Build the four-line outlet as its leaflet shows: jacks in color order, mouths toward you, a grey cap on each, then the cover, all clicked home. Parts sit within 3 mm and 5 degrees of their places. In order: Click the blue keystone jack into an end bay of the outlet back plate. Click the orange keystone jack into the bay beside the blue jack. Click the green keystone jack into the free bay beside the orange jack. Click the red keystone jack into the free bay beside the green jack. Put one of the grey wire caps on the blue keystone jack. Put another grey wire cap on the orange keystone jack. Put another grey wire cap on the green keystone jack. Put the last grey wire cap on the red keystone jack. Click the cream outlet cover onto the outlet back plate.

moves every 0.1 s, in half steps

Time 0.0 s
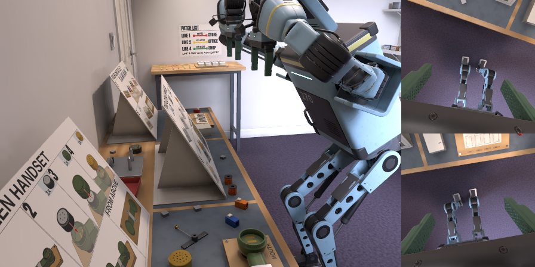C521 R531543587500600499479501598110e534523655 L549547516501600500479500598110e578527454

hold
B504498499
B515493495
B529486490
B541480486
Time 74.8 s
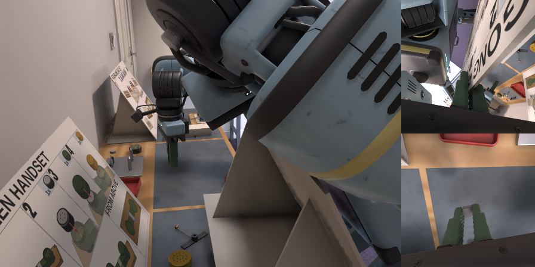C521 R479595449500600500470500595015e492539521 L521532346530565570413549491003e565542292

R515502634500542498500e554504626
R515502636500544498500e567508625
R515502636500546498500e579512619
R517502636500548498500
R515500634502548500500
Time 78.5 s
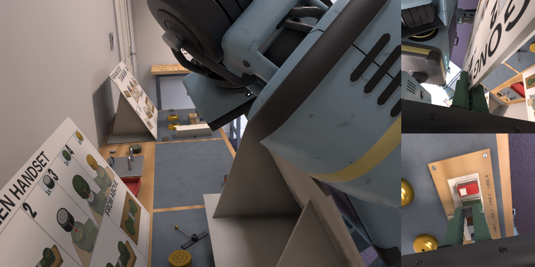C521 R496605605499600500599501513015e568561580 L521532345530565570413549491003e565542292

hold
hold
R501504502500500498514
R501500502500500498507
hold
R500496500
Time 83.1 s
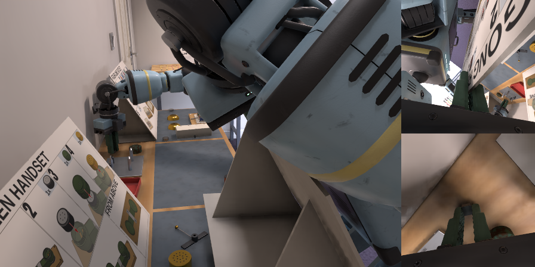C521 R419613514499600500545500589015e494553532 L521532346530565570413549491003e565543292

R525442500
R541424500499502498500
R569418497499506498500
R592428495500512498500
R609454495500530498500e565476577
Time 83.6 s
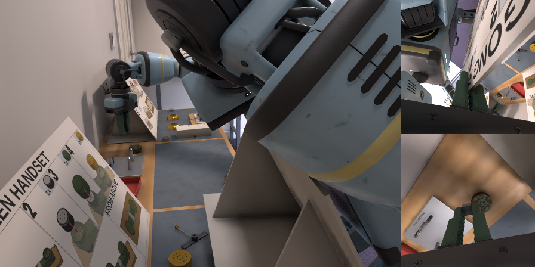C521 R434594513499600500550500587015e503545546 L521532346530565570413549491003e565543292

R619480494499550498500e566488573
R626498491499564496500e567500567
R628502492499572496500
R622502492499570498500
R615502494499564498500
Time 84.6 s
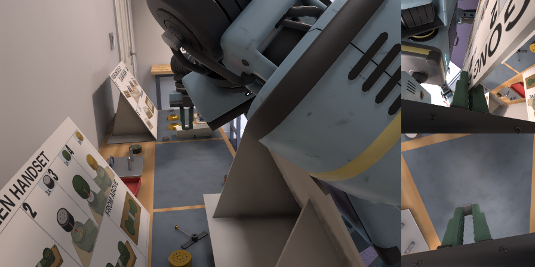C521 R487592510499600500599501514015e533547571 L521532346530565570413549491003e565542292

hold
hold
hold
hold
B500498500
B499494500
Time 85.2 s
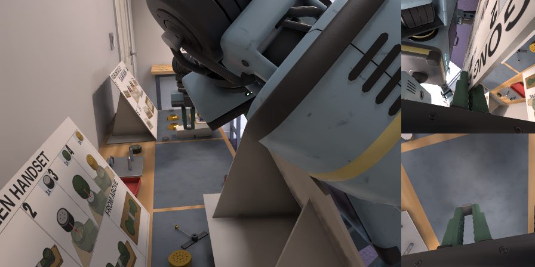C521 R487592510500600500599500513015e533548571 L521533346530565570413549491003e565542292

B498491500
B497487500
B497484500
B496482500
B496479500
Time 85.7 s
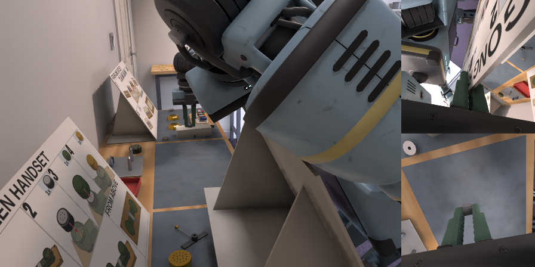C521 R488592518500600500599500513015e533548579 L521532353530565570413549491003e565542300

B495476500
B495474500
B494471500
B494469501
B494467501
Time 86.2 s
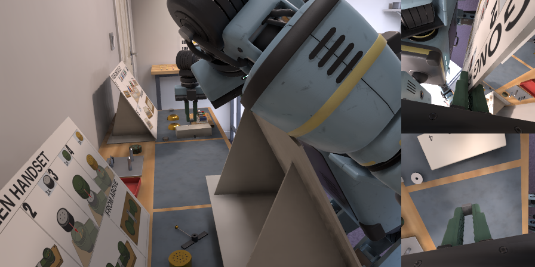C521 R489592533500600500599500513015e534548594 L522532369530565570413549491003e567542315

B493466500
B493464500
B493463500
B492463500
B492463500
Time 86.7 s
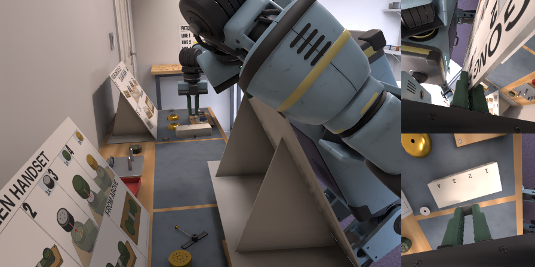C521 R490592553500600500599500513015e535548614 L524532389530565570413549491003e568542335

B492462500
B493461500
B493461501
B493462501
R501500498 B492463500
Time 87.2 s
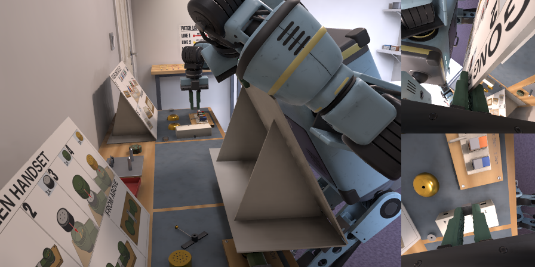C521 R491592575500600500599500514015e536548636 L525532411530565570413549491003e569542357

B492465500
B493466500
B494467500
B494469500
B494471500
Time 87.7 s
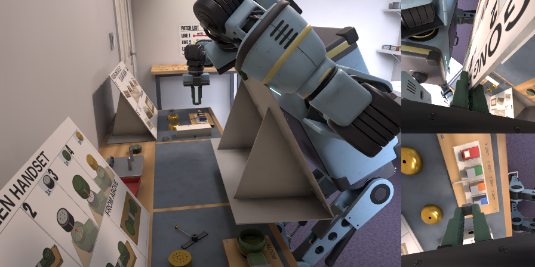C521 R492592594500600500599500514015e537548655 L526532430530565570413549491003e570542376

B495473500
B495475500
B495478500
B496481501
B497484501
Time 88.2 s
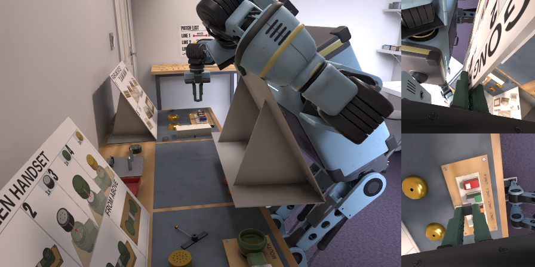C521 R493592607500600500599500514015e538548668 L527532443530565570413549491003e571542390

B498487500
B498490499
B499493500
hold
hold
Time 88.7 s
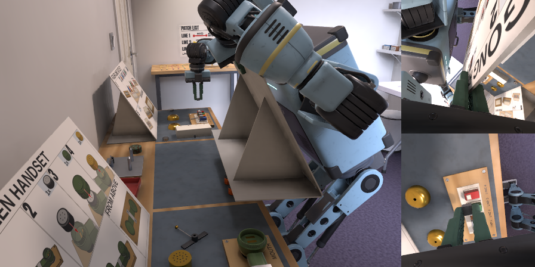C521 R493592612500600500599500514015e538548673 L527532448530565570413549491003e572542394

hold
L488500505
L473500518495498497500
L451502530
L432504540
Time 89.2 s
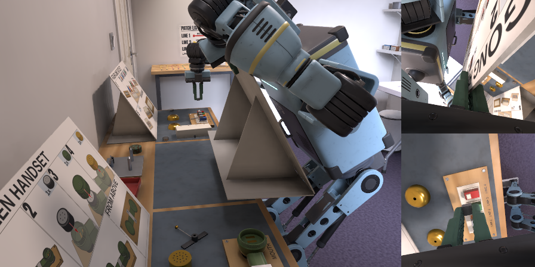C521 R493592612500600500599500514015e538548673 L522533451531566569414550491003e566541396

L421506548
L416506550
L414506554500498500500
L414506554
L414508552e434484553
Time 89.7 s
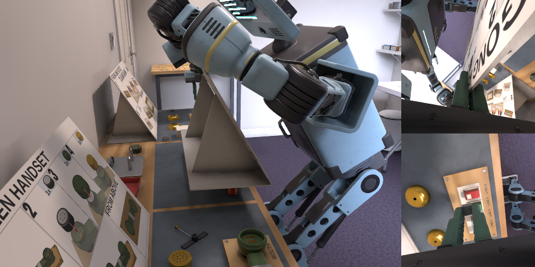C521 R493592612500600500599500514015e538548673 L499535465529567569414550489003e546538407

L414508552e432484561
L416506552e430488569
L418510553e438486573
L433534542502500499500
L451558530
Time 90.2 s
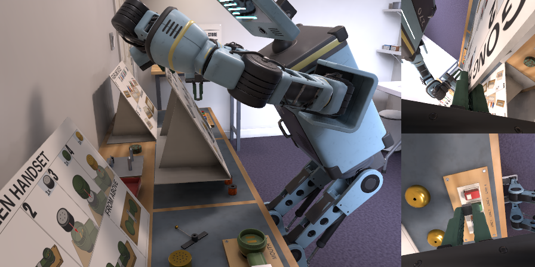C521 R493592612500600500599500514015e538548673 L477539478529566569414550489003e529535424

L474568514
L493564504
L502548501
L501532498
L500514500
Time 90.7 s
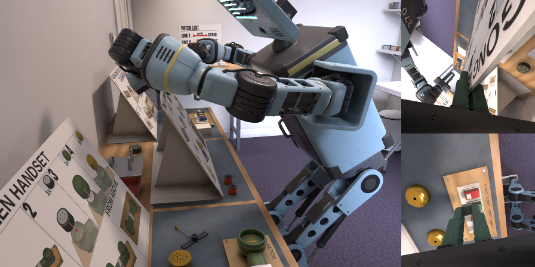C521 R493592612500600500599500514015e538548673 L474554480529566569414550489003e528543423

L500504500
hold
hold
L500498500500500500500
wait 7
L500500500500500500540
L500500500500500500540
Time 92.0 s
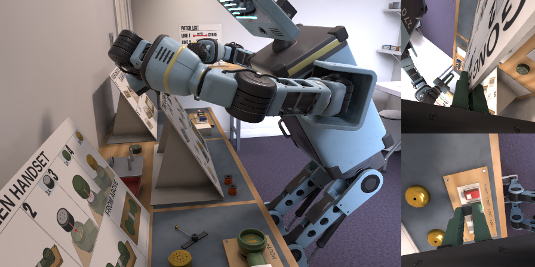C521 R493592612500600500599500514015e538548673 L473555480530566569414550489008e528543423

L500500500500500500540
L500500500500500500540
L500500500500500500533
hold
hold
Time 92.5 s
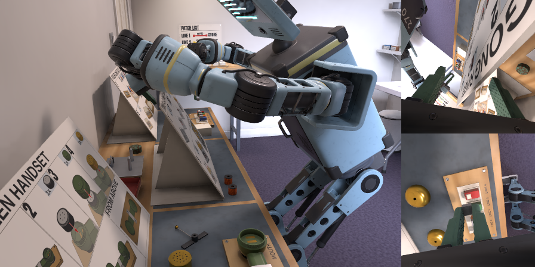C521 R493592612500600500599500514015e538548673 L473555480530566569414550489070e528543423

hold
hold
L499490502
L501476502
L501456502
L501444502
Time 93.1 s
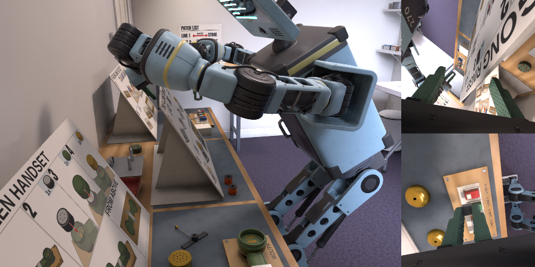C521 R493592612500600500599500514015e538548673 L474549480530566569414550489070e527540425

L501442502
L504450501498500501470
L516476500488504507500
L533502500478506513500
L555524502475508518500e539494454
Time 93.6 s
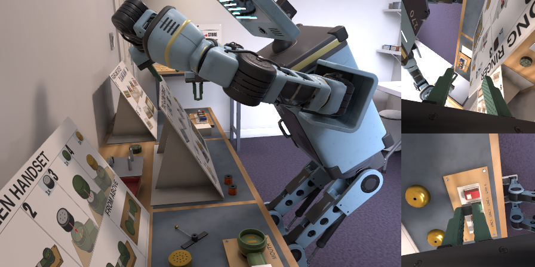C521 R493592612500600500599500514015e538548673 L477540481528574562411544487040e528534426

L574544503475510518500e548502442
L574574503477514519500e546516444
L568600501476516521500
L565612503474516520500
L565612503475516518500
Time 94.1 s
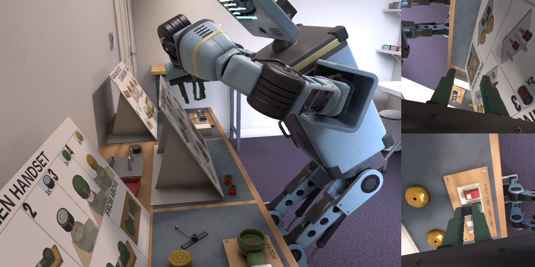C521 R493592612500600500599500514015e538548673 L497562482518591538403523490040e540539411

L562606502475518518500
L556600500475516516500
L548586500473514516500e508508492
L537568499473512516500
L525546498473510516500
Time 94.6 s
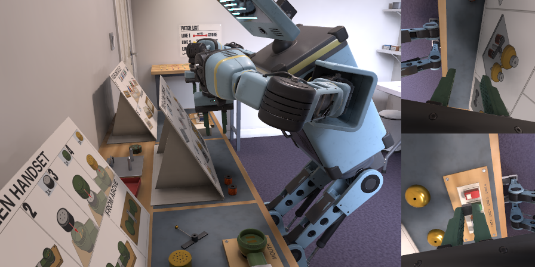C521 R493592612500600500599500514015e538548673 L511588482506599512400506501040e544543407

L516530496476508514500
L505514497485506509500
hold
hold
hold
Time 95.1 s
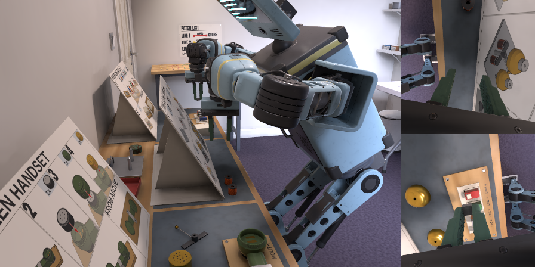C521 R493592612500600500599500514015e538548673 L513592481500600500400500505040e542543409

R501522496
R502544492
R502546494500502500500
R501536498
R500520500
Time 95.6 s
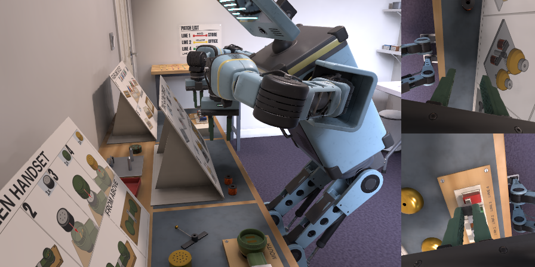C521 R493601611500600500599500513015e538550673 L513592481500600500400500505040e542543409

hold
hold
R501502502
R502504507
R502506507
R501508502
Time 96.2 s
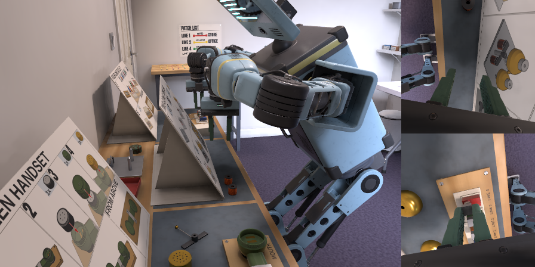C521 R494602612500600500599500513015e539551674 L513592481500600500400500505040e542543409

R500508500500498500500
R498508499
R500508500
R500508500
R500508500
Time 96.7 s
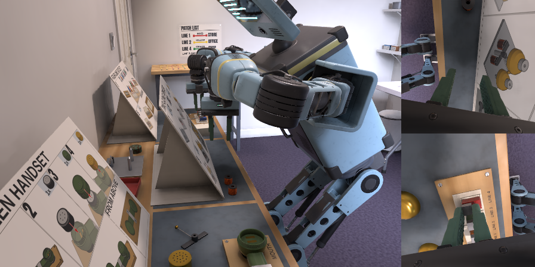C521 R494605612500600500599500514015e539551674 L513592481500600500400500505040e542543409

R500508500
R500508500
R500508500
hold
hold
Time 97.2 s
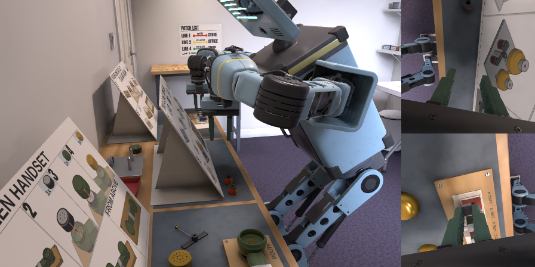C521 R494605612499600500599500514015e539552674 L514592481500600501400500505040e542543409

L500500500 E491500
E467501
E437502
E414503
E410502
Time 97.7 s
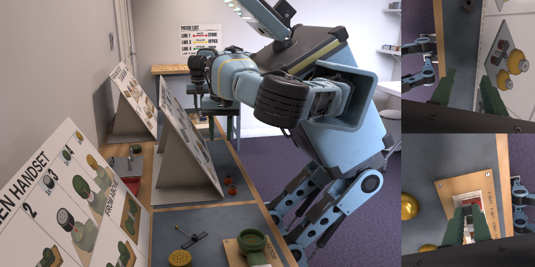C521 R494605612499600500599501514015e539552674 L514592481500600501400500505040e542543409

E428502
hold
hold
hold
hold
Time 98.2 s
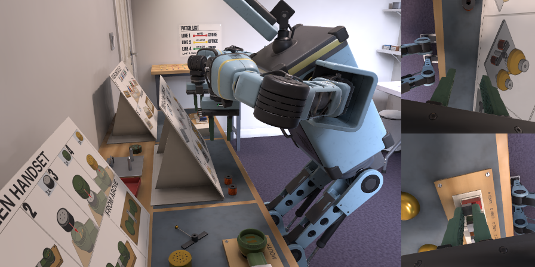C521 R494605612499600500599500514015e539552674 L514592481500600501400500505040e542543409

hold
hold
hold
R500504500500500498515
R500500500500500498507
hold
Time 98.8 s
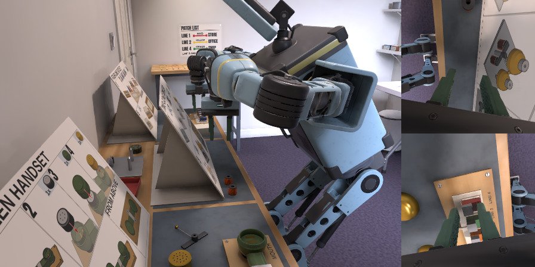C521 R494605612500600500599500514022e539552674 L513592481500600500400500505040e542543409

R500496500
R500484500
R499470494500498500540
R498458470500480500540
R496456442500460500540e451470470
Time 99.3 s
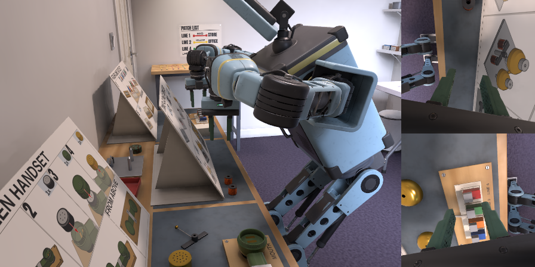C521 R493598607500600500597500524050e536550672 L514592481500600500400500505040e542543409

R493470418500440500528e433464455
R492488406500424500500
R492496406500418500500
R491500410498418500500
R491500412498418500500
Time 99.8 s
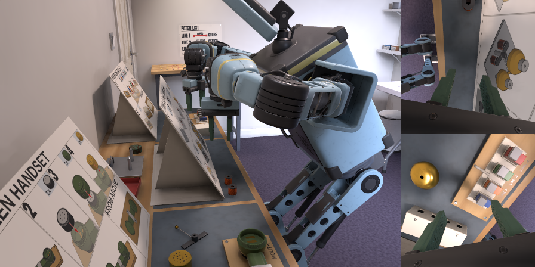C521 R491595582500600500556500583071e517543657 L514592481500600500400500505040e542543409

R493500411500418500500e439488427
R492502414500422500500e445490424
R492506416500428500500e452496429
R494512424498440500500e461498433
R495518438498452500500e470506445
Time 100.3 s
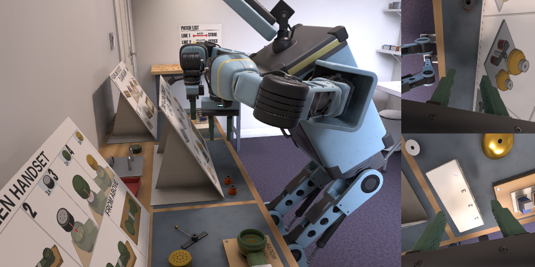C521 R489597559500600500493500600071e502542636 L513592481500600500400500505040e542543409

R496522464500468500500
R499526486500480500500
R497514497
R500506500498498500500
hold
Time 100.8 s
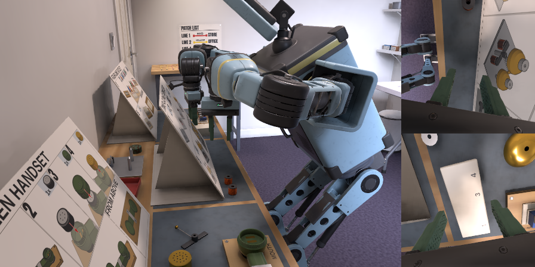C521 R489601556500600500480500598071e500544632 L514592481500600500400500505040e542542409

hold
R500512500
R498526500
R498534502
R500536500
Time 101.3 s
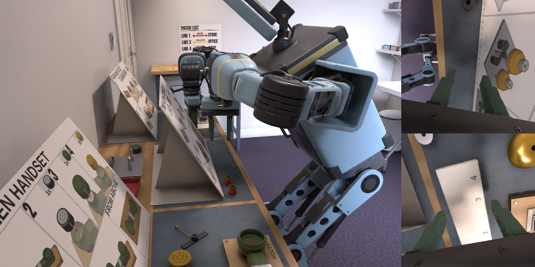C521 R488607556500600500480500598071e499547632 L514592481500600500400500505040e542542409

R500528500
R500518500500500500460
R500508500500500500460
R500502500500500500460
R500500500500500500460
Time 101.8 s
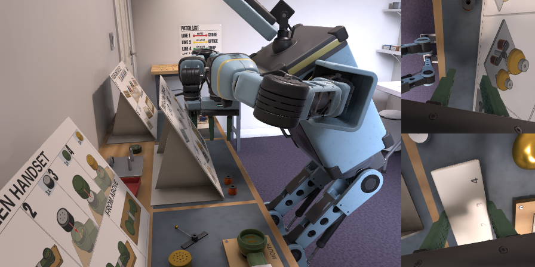C521 R488610556500600500480500598056e499549632 L514592481500600500400500505040e542542409

R500498500500500500490
R500484500500500500490
R500462502500504500490
R502436508500524500500e508462507 Le500502500
R504420520502548500500e516450515
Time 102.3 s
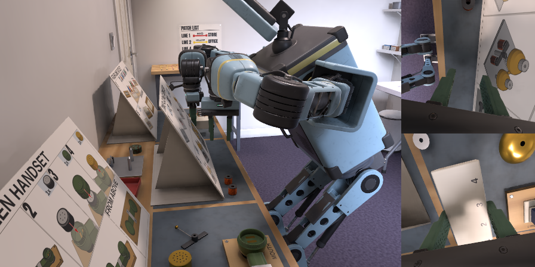C521 R489600557500600500493500600056e500545633 L513592481500600501400500505040e542543409

R508432547502568500500
R511456571500580500500
R514478583500586500500
R514494585500588500500e553498575
R514500583500588500500e556502570
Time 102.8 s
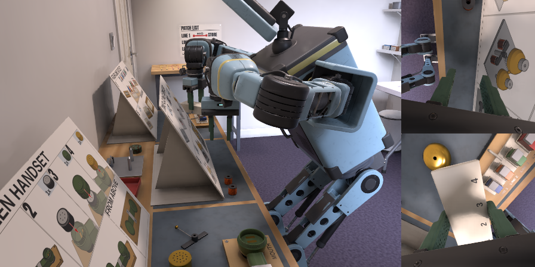C521 R492591578500600500566501575056e511540650 L513592481500600501400500505040e542543409

R512500583502588500500e560508571
R514508585502582500500e563516564
R515516587500578500500e568524561
R511534569500558500500e558526549
R506550548500536498500
